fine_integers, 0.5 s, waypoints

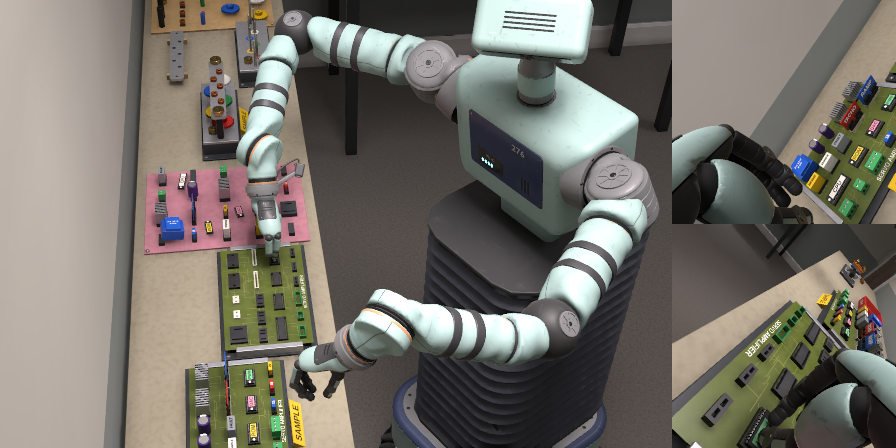R 466 -248 839, 0 0 -100, 50 87 0, 0, tips 13 31 104, 14 47 105, 5 37 62. L 678 201 1025, 0 0 -100, -71 70 0, 10, tips 13 -28 105, 18 -51 105, 4 -51 106. Base. Camera 1195 931 2160, -44 -59 -67, -80 60 0
46564,-24773,83944,8085,30325,-34,0,1272,3114,10403,1356,4733,10452,517,3663,6210,67832,20083,102477,-12085,28972,1,1016,1275,-2802,10472,1775,-5060,10520,356,-5096,10551,0,0,0

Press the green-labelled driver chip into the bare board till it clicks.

46008,-28357,86468,8085,30380,34,3045,1280,1064,10432,1267,6856,10489,551,3705,6202,68007,20039,102446,-12308,28874,51,1006,1278,-2804,10476,1771,-5088,10581,357,-5108,10558,1,52,5
